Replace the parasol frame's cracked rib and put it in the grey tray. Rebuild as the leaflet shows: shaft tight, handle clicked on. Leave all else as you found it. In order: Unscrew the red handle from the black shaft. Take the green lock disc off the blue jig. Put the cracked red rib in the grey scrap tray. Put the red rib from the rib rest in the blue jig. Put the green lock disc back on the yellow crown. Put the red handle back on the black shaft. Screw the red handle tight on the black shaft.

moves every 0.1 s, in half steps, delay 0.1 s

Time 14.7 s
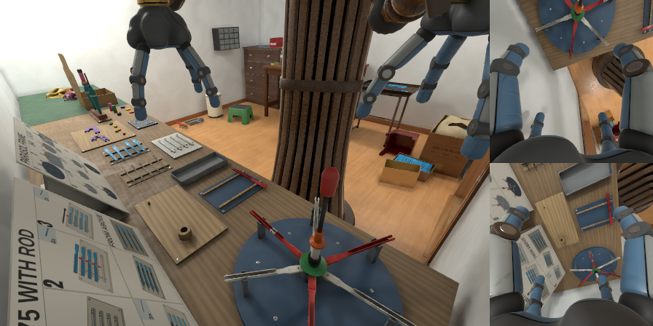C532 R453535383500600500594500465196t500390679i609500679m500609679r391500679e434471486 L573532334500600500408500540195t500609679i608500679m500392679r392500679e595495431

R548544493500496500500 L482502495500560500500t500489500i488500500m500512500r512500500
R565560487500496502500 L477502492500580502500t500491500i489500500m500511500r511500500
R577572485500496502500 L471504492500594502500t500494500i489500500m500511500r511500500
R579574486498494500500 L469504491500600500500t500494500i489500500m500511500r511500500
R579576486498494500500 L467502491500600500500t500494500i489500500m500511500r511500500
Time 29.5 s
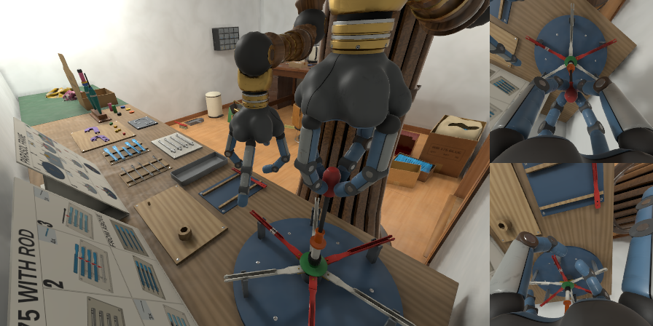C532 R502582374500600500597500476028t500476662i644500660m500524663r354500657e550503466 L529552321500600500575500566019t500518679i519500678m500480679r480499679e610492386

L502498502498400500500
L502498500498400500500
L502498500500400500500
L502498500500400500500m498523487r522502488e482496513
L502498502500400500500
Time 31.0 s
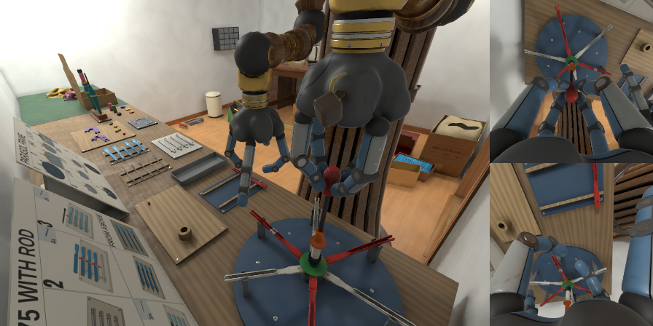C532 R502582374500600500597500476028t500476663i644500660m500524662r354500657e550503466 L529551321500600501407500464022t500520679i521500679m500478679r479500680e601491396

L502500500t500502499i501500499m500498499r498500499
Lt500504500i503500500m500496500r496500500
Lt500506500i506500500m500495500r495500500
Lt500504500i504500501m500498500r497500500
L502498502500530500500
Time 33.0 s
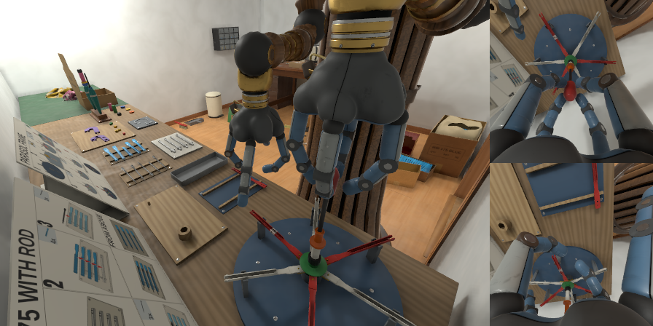C532 R502582374500600500597500476028t500476663i644500660m500524662r354500657e550503466 L530552321500600500568500573032t500526679i526500679m500474679r474500679e610492387

L502498500500600500500
L502498502500600500500
L502498502500600500500e503498492
L502498500500600500500
L502498502500598500500
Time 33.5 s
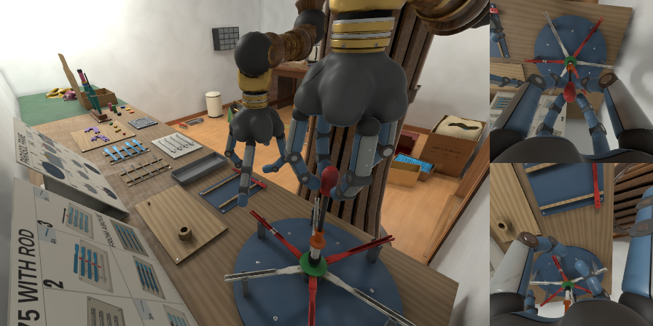C532 R502582374500600500597500476028t500476663i644500660m500524662r354500657e550503466 L529551321500600500599500487032t500526679i526500679m500474679r474500679e612492384

L504498501500598500500
L504498501500600500500
L502498500500600500500
L502498502500600500500
L504498503502600500500
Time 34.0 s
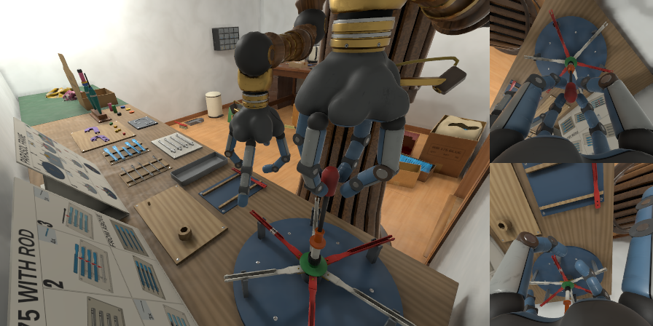C532 R502582373500600500597500476028t500476663i644500660m500524662r354500657e550503466 L530551321500600499547499412032t500526679i526500679m500474679r474500679e615492381

L504498503502598500500t500496500i495500500m500504500r504500500
L504498501500598500500r505500500
L502498500500590502500t500495500i494500500m500505500r505500500
L502498500500554502500t500496500i494500500m500505500r506500500
Lt500496500i494500500m500505500r506500500
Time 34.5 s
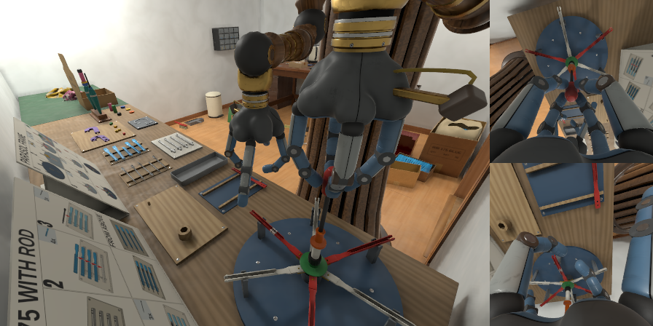C532 R502582373500600500597500476028t500476663i644500660m500524662r354500657e550503466 L530551321500600500469500405023t500521679i521500680m500478679r478500680e617491377

Lt500499499i497500498m500502498r503500498
Lt500494496i489500493m500510494r511500493
L502500502500490500500t500488493i481500488m500518489r519500488
L502498502500454500500t500486492i477500486m500521487r522500486
L502498502500418500500i478500487m500521488r522500487
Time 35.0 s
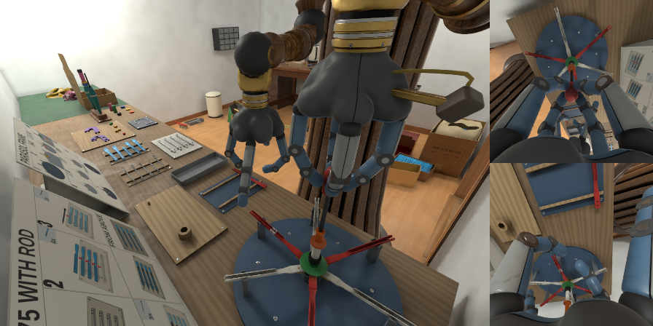C532 R502582373500600500597500476028t500476663i644500660m500524662r354500657e550503466 L530551321500600500483500401019t500519678i519500679m501480678r480500678e617491378

L502498502500402500500r521500488
L502496502500400500500m499520489
L502496502500400500500
L502498500500400500500
L502498500500400500500
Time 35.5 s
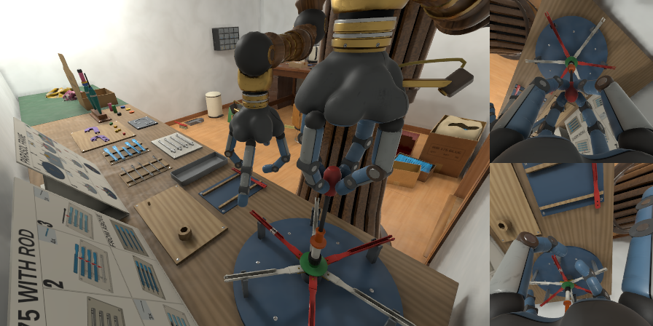C532 R502582374500600500597500476028t500476663i644500660m500524662r354500657e550503466 L530551321500600500570500429019t500519678i519500679m501480678r480500678e614492381

L502498502500400500500
L502498502498400500500
L502498500498400500500e484500514
L502498500500400500500
L502498502500402500500
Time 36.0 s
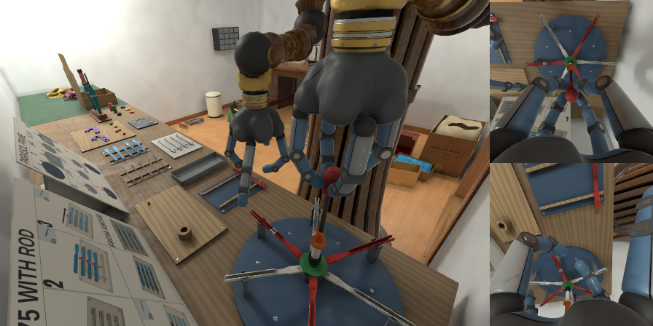C532 R502582374500600500597500476028t500476663i644500660m500524662r354500657e550503466 L530551321500600500599500516019t500519678i519500678m500480678r480500678e611492385

L504498501500402500500
L504498501500400500500
L502498502500400500500
L502498500498400500500
L502498500498400500500
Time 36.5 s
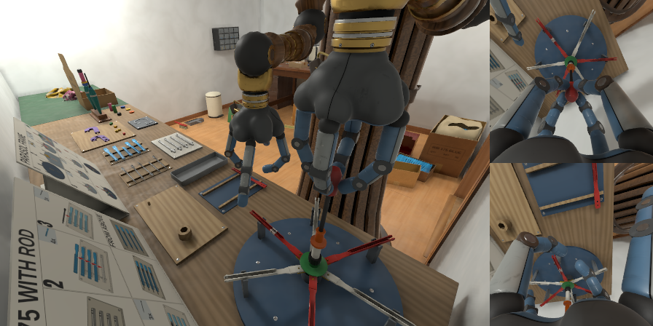C532 R502582374500600500597500476028t500476663i644500660m500524662r354500657e550503466 L530551321500600500545500589019t500519678i519500678m500480678r480500678e609492388

L502498502500400500500
L504498503500400500500
L504498501500400500500
L502498500500400500500
L502498502500400500500
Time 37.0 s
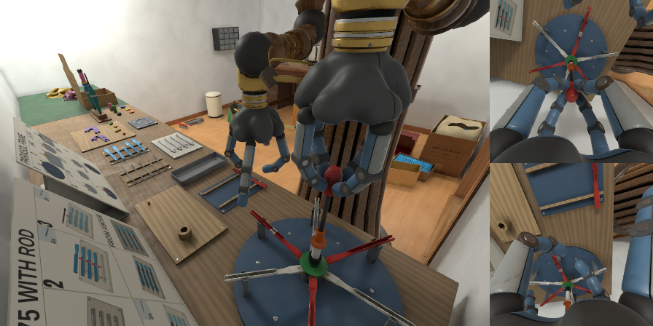C532 R502582374500600500597500476028t500476663i644500660m500524662r354500657e550503466 L530551321500600501453499588019t500519678i519500678m500480678r480500678e606492391

L504498503498402498500
L504498503498402498500
L502498502500400500500
L502498502500400500500t500489494i480499489m499518490r520501489
L504498501500400500500t500495498i491500496m500508496r509500496e480494515
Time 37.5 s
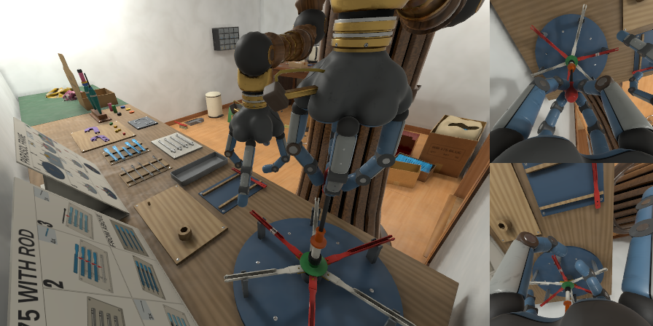C532 R502582374500600500597500476028t500476663i644500660m500524662r354500657e550503466 L530551321500600501401500513019t500519678i519500678m500480678r480500678e603491394

L504498501500400500500t500501500i500501500m500499500r499500500
L502498502500424500500i501500500
L502500502498464498500t500501500i501500500m500499500r499500500
Lt500502499i502500499m500498499r498500499
L502498500500500500500t500503499i503500499m500497499r497500499
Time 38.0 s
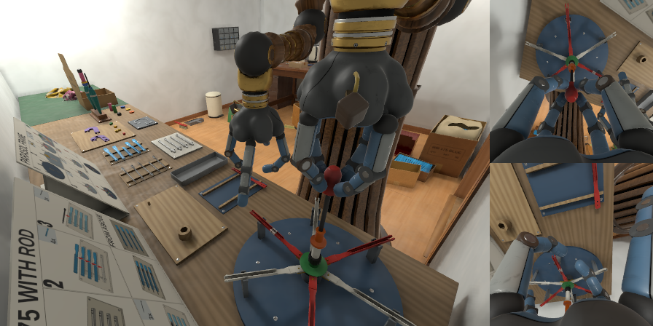C532 R502582374500600500597500476028t500476663i644500660m500524662r354500657e550503466 L530551321500600500408500460024t500522678i521501679m501478678r478499679e601491397

hold
L504498501500524500500t500501500i503500500r498500500
L504498503500564500500t500501501i503499501m499499501
L504498503500590500500t500501501m499499501
L502498500500598502500t500501501r499501501
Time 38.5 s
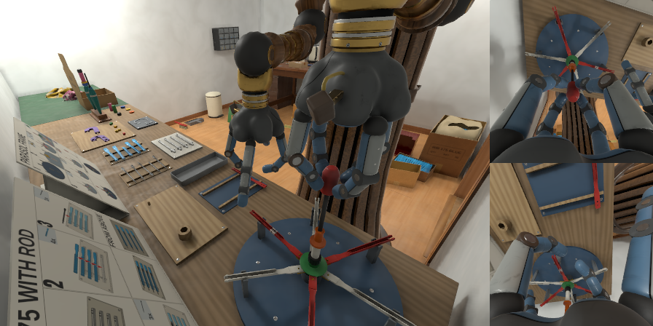C532 R502582374500600500597500476028t500476663i644500660m500524662r354500657e550503466 L530551321501600500400501500030t500525678i525500679m500475678r475499678e602491395

L502500500500600502500
L504500503500600500500
L504498501500600500500t500501500
L502498500502600500500
L502498502502600500500
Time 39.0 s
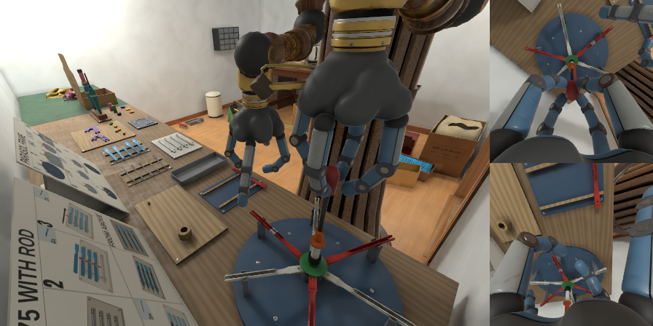C532 R502582374500600500597500476028t500476663i644500660m500524662r354500657e550503466 L530551321500600500442500581031t500526679i525500679m500475678r474500679e605492392

L502498502500600500500
L504498501500600500500
L504498501500598500500
L502498500500598500500
L502498502502600500500
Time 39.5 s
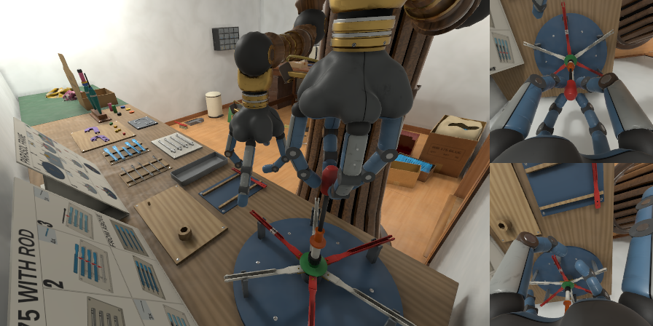C532 R502582374500600500597500476028t500476663i644500660m500524662r354500657e550503466 L530551321501600500532500595032t500526679i525500679m500475678r474500679e608492389

L502498500502600500500
L502500500500600502500
L502500500500600500500
L504498503500598500500
L502496502500598500500
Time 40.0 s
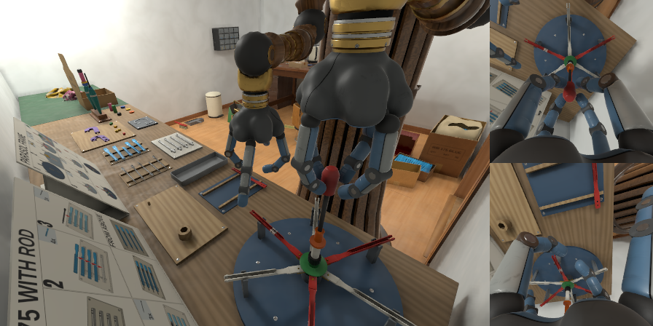C532 R502582374500600500597500476028t500476663i644500660m500524662r354500657e550503466 L530551321500600500596500529032t500526679i526500679m500475678r474500679e611492385

L502498500500600500500
L502498500500600500500
L502498502500600500500
L502498502500600500500
L504498501500598500500
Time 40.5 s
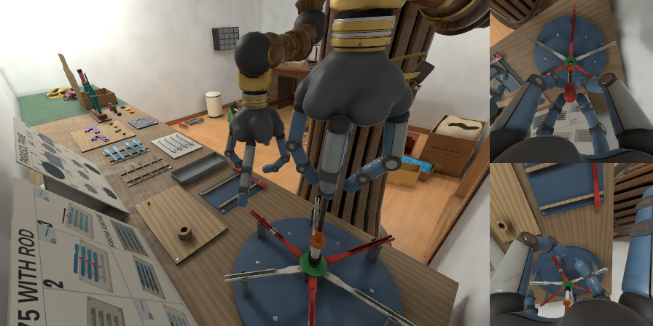C532 R502582374500600500597500476028t500476663i644500660m500524662r354500657e550503466 L529551321500600500579500438032t500526679i525500679m500475678r474500679e614492382

L504500501500598500500
L502498502500600500500e501496490
L502498502502600500500t500497500i496500500m500503500r504500500
L502498502500600500500t500496500i495500500m500504500r505500500
L504500501500594500500t500496501i494500500m500504501r506500500
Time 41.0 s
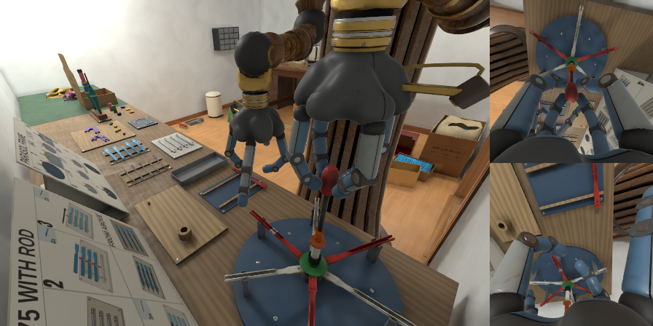C532 R502582374500600500597500476028t500476663i644500660m500524662r354500657e550503466 L530551321500600500496500400027t500524679i523500679m500477679r477500679e616491379

L504498503500562500500t500496500i494500499m500505500r506500499
Lt500495500i494500500m500505500r503500500
L502498502t500494499i499500499m500501499r501499499
Lt500495497i491500495m500508495r510499495
L502500502500496500500t500490494i483501490m500517490r518500490
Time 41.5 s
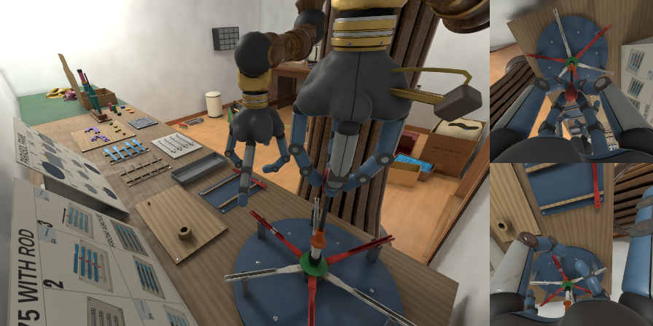C532 R502582374500600500597500476028t500476663i644500660m500524662r354500657e550503466 L530551321500600500469500405021t500519679i520499679m500478679r479500679e617491378

L502498502500462500500t500486491i476501486m500525486r525500486
L502498500500422502500m500523487r523500486
L502498500500404502500
L502498502500400500500i478500487
L502498502500400500500
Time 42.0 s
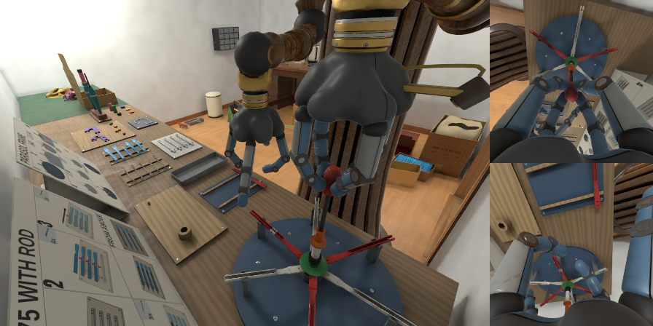C532 R502582374500600500597500476028t500476663i644500660m500524662r354500657e550503466 L530551321500600500535500406019t500519678i519500679m500480678r481500679e615492380

L502498502500400500500
L502498502500400500500
L502498500500400500500
L502498500500400500500
L502498502500400500500
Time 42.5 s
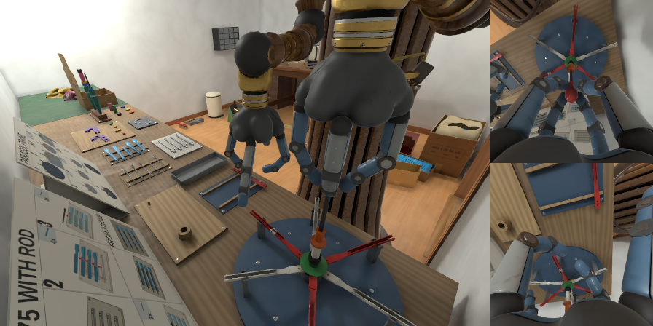C532 R502582374500600500597500476028t500476663i644500660m500524662r354500657e550503466 L530551321500600500597500474019t500519678i519500679m500480678r480500679e613492383

L502498502498400500500
L502498500498400500500
L502498500500402500500
L504498501500402500500
L504498501500400500500
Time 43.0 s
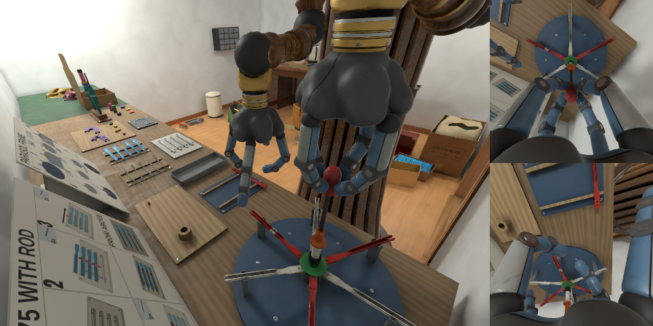C532 R502582374500600500597500476028t500476663i644500660m500524662r354500657e550503466 L530551321500600500577500563019t500519678i519500679m500480678r480500679e610492386

L502498502500400500500
L502498502500400500500
L504498501500400498500
L504498501500400498500e482496513
L502498502498400500500
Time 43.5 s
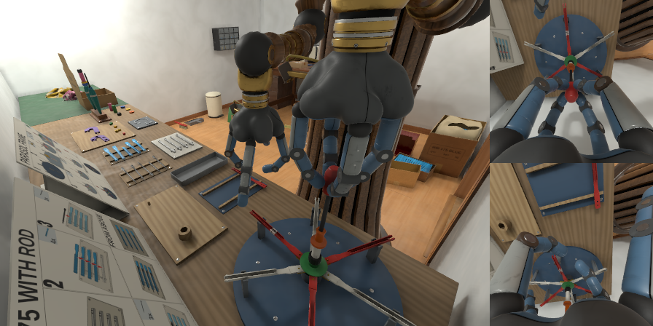C532 R502582374500600500597500476028t500476663i644500660m500524662r354500657e550503466 L530551321500600501493499600019t500519678i519500679m500480678r480500679e607492390

L502498502498400500500
L504498501500400500500
L502498502500402500500
L502498502500402498500
L504498503500400498500
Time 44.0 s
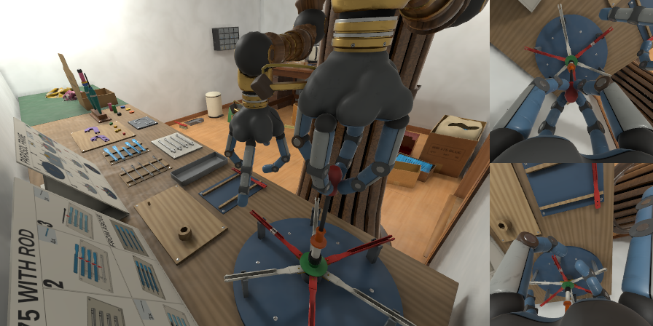C532 R502582374500600500597500476028t500476663i644500660m500524662r354500657e550503466 L530551321500600501415500553019t500519678i519500679m500480678r480500679e604491393

L504498503498400500500
L504498501498400500500t500493496i489500494m500511494r512500494
L504498501500400500500t500501500i499500500m500501500r501500500
L502498502500416500500i501500500m500499500r499500500
L502500502500456500500t500501500i501500500m500499500r499500500
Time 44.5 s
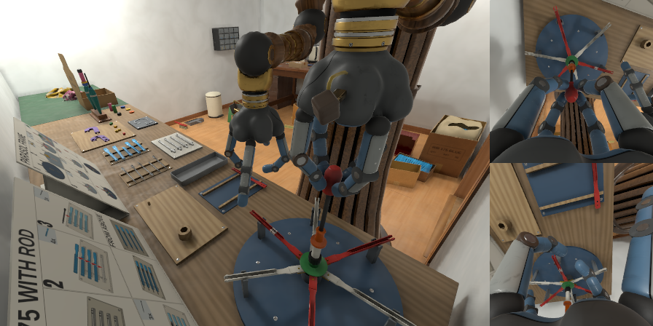C532 R502582374500600500597500476028t500476663i644500660m500524662r354500657e550503466 L530551321500600500406500465022t500521679i520500679m500479679r479500680e601491396

L502500500500488500500t500501499i502500499m500498499r498500499
Lt500502499i502500499m500497499r498500499
Lt500504500i504500500m500496500r496500500
Lm500497500r497500500
L502498502500520500500
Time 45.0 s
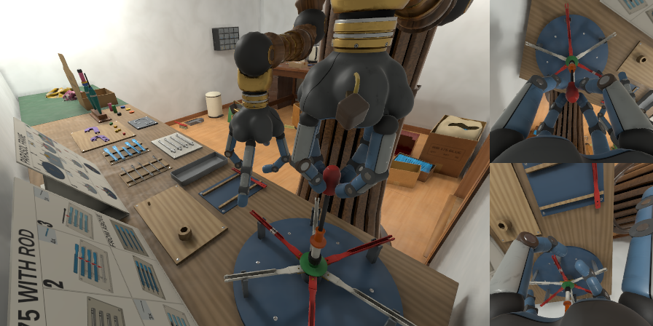C532 R502582373500600500597500476028t500476663i644500660m500524662r354500657e550503466 L530551321500600500408500460030t500525678i524500679m500475678r475500679e601491396

L502498502500558500500
L504498501500588500500i501500500
L504498501500598500500
L504498501500600500500
L502498502500600500500
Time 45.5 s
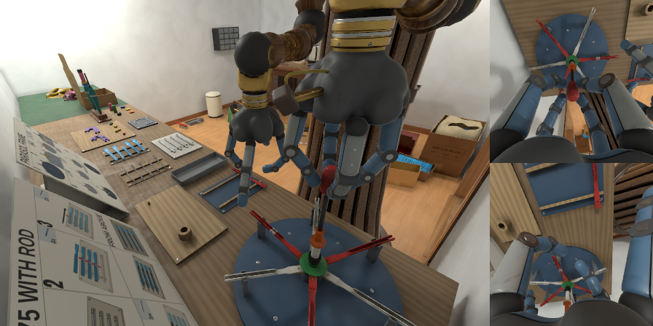C532 R502582374500600500597500476028t500476663i644500660m500524662r354500657e550503466 L530551321501600500406500535031t500525679i526500679m500474678r475500679e604491393

L502498502500600502500
L504498501502600502500
L504500501500600500500
L502498500500600500500
L502498502500598500500
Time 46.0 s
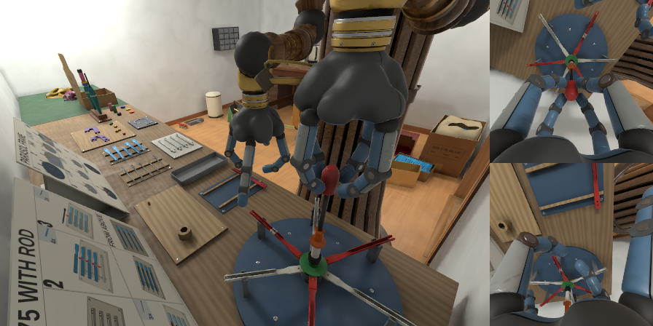C532 R502582374500600500597500476028t500476663i644500660m500524662r354500657e550503466 L530551321500600500475500597031t500525679i526500679m500474678r475500679e607492390

L502498500500598500500
L502498500500600500500
L502498500502600500500
L502498502502600500500
L502498502500600500500
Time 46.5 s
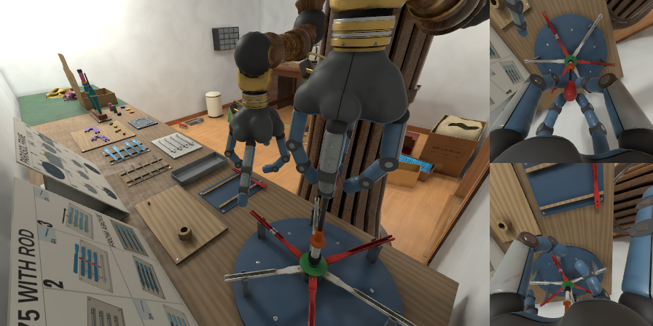C532 R502582374500600500597500476028t500476663i644500660m500524662r354500657e550503466 L529551321500600500564500577031t500525678i526500679m500474678r475500679e610492387

L502498500500598500500
L502498500500598500500
L502498502500600500500e503498492
L504498503500600500500
L502498502500600500500
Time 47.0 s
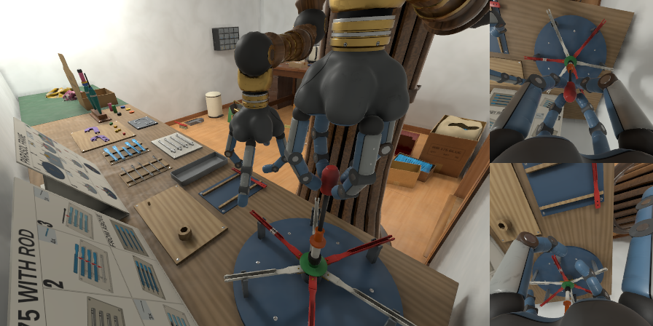C532 R502582374500600500597500476028t500476663i644500660m500524662r354500657e550503466 L529551321500600500600500493031t500525678i526500679m500474678r475500679e612492384

L502498500500600500500
L502498500500600500500
L502498502500598500500
L502498502500598500500
L504498501500600500500
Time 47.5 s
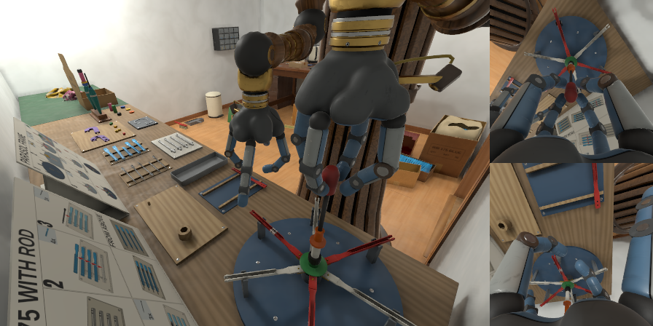C532 R502582373500600500597500476028t500476663i644500660m500524662r354500657e550503466 L529551321500600500552499415031t500525678i526500679m500474678r475500679e614492381

L504498503502600500500t500498500i497500500m500502500r503500500
L502498502502600500500t500496500i495500500m500504500r505500500
L502498502500596500500t500496500i495500500
L502498500500564502500t500496501i494500500m500504501r505500500
L502498500500526502500t500496501i494500500m500504501r505500500
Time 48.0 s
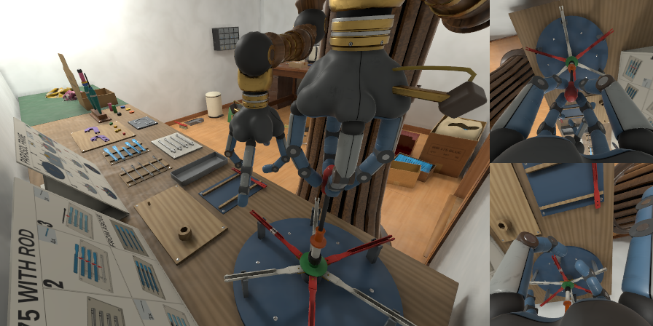C532 R502582373500600500597500476028t500476663i644500660m500524662r354500657e550503466 L529551321500600500471500404023t500521679i521500680m500478679r479501679e617491377

Lt500497500i499500499m500502500r500499499
L504500503t500495496i491501495m500508495r509499495
L504500503500496500500t500490493i483501490m501516490r517499490
L502498502500464500500t500486491i477501486m500522486r523500486
L502498502500426500500m500521488r522500487
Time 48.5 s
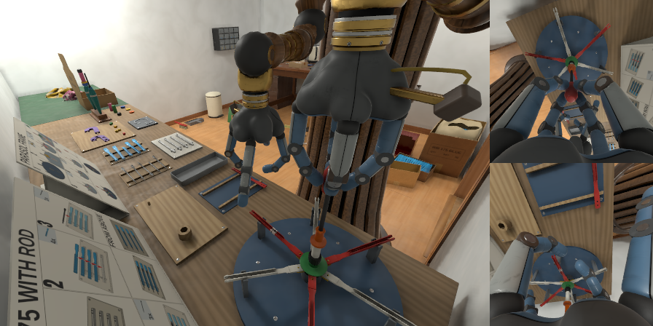C532 R502582373500600500597500476028t500476663i644500660m500524662r354500657e550503466 L529551321500600500479500402019t500519678i519500679m500480678r480500678e617491378

L502498502500406500500i478500487m500520488
L502498500500400500500
L502498502500400500500
L502498502500400500500
L502498500500400500500
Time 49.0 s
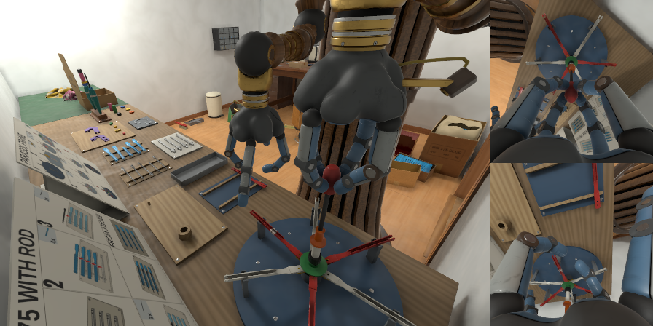C532 R502582374500600500597500476028t500476663i644500660m500524662r354500657e550503466 L529551321500600500566500425019t500519678i519500679m500480678r481500678e614492381

L502498500500400500500
L502498502500400500500
L502498502498400500500e483500516
L502498502498400500500
L502498502500400500500
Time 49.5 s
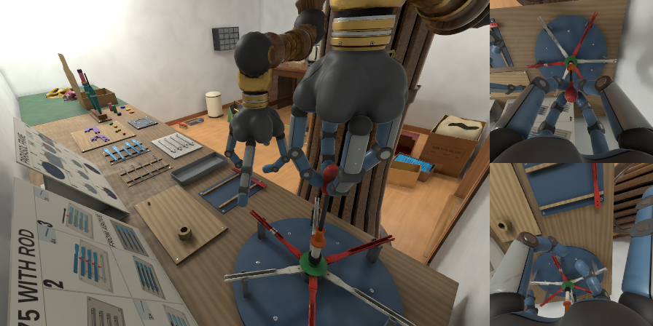C532 R502582374500600500597500476028t500476663i644500660m500524662r354500657e550503466 L529551321500600500599500510019t500519678i519500679m500480678r481500678e611492385

L502498500500400500500
L502498500500400500500
L502498500500402500500
L504498501500402500500
L504498501498400500500
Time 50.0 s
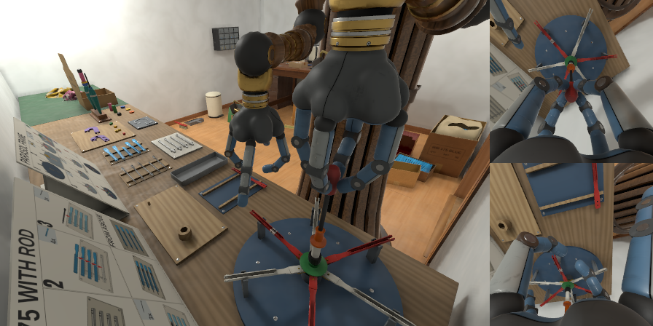C532 R502582374500600500597500476028t500476663i644500660m500524662r354500657e550503466 L529551321500600501550499587019t500519678i519500678m500480678r481500678e609492388

L502498502498400500500
L502498502500400500500
L502498500500400500500
L502498502500400500500
L504498503498400500500
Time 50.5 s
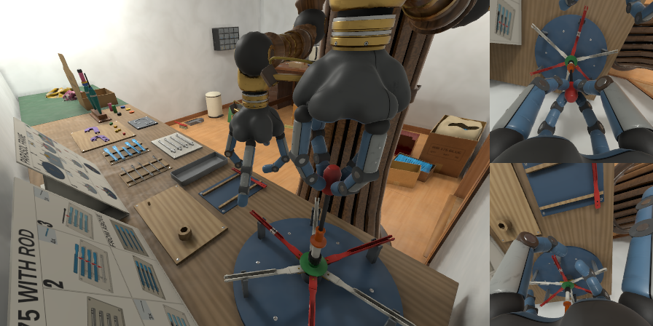C532 R502582374500600500597500476028t500476663i644500660m500524662r354500657e550503466 L529551321500600501458499591019t500519678i519500678m500480678r481500678e606492391

L504498501498400500500
L502498502500402500500
L502498502500402500500
L504498503500400500500
L504498503500400500500t500492496i488499494m499511494r512501494
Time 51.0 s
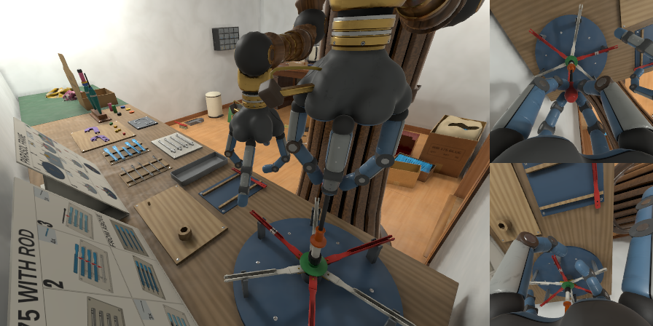C532 R502582374500600500597500476028t500476663i644500660m500524662r354500657e550503466 L529551321500600500402499519019t500519678i519500678m500480678r481500678e603491394

L504498501500400500500t500499500i499500500m500501500r501500500
L502500500500412498500t500501500i501500500m500499500r499500500
L502500502500450498500t500502500i501500500m500499500r499500500
Lt500502499i502500499m500499499r498500499
Lt500502499i502500499m500498499r498500499
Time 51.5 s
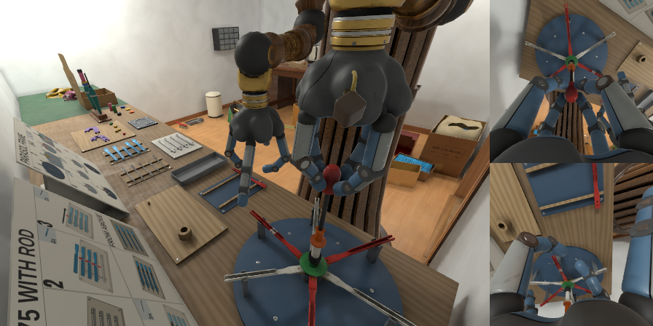C532 R502582374500600500597500476028t500476663i644500660m500524662r354500657e550503466 L529551321500600501409500460024t500521678i521500679m500478678r478500679e601491396

Lt500503500i503500500m500497500r497500500
Li503500500
Li503500500
L504498501500504500500t500501500i502500500r499500500
L502498500500534502500r499500500
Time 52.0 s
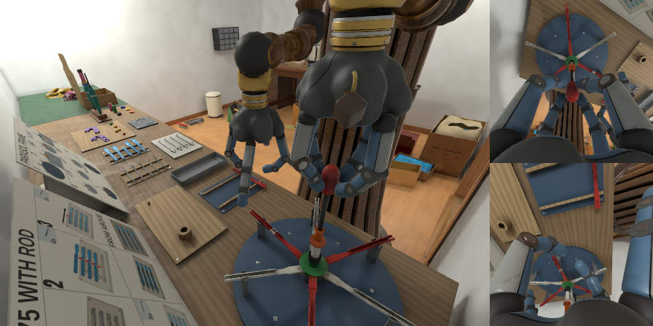C532 R502582374500600500597500476028t500476663i644500660m500524662r354500657e550503466 L529551321500600501408501461029t500524678i525500678m500475678r475500679e601491396

L502498500500574502500
L504498503500596500500t500501501m500499501
L504498503500600500500
L502498502500600500500e503500490
L504498501500600500500
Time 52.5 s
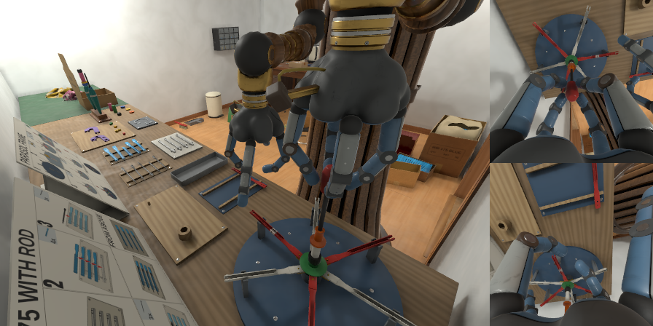C532 R502582373500600500597500476028t500476663i644500660m500524662r354500657e550503466 L529551321500600500409500542032t500526679i525500678m500474679r475500678e604491393

L504498501500598500500
L504500501500598502500
L502500500500600502500
L502498500500600500500
L502496502502600500500
